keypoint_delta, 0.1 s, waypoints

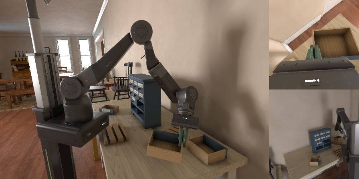R 184 366 553, -26 81 -52, -94 -10 32, 5. Base. Camera 1252, -1 21 98, 100 4 0

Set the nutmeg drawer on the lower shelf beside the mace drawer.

R474484521543518526550518506 B500500500
